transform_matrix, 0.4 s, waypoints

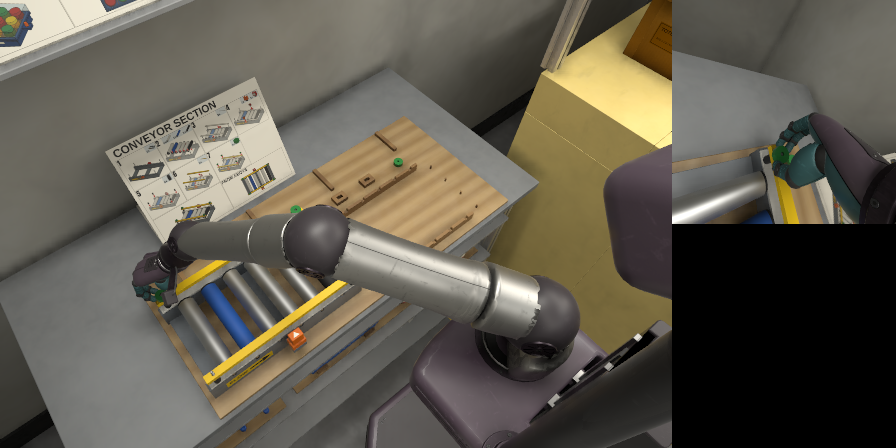R 629 442 134, 0 0 -100, 63 77 0, 20, tips 15 31 124, 24 65 125, 6 66 125, -10 42 57, -22 41 51. Base. Camera 8 420 1130, 44 -33 -83, -61 -79 -1
matrix: -0.773 0.634 -0.001 0.629 0.634 0.773 -0.002 0.442 0.000 -0.002 -1.000 0.134; gripper: 0.020; thumb: 0.015 0.031 0.124; index: 0.024 0.065 0.125; middle: 0.006 0.066 0.125; ring: -0.010 0.042 0.057; little: -0.022 0.041 0.051
base: 0.000 0.000 0.000

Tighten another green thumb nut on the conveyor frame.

matrix: -0.611 0.791 -0.003 0.629 0.791 0.611 -0.003 0.441 0.000 -0.004 -1.000 0.135; gripper: 0.004; thumb: 0.016 0.047 0.119; index: 0.022 0.058 0.123; middle: 0.006 0.059 0.122; ring: -0.011 0.043 0.056; little: -0.021 0.041 0.052
base: 0.000 0.000 0.001
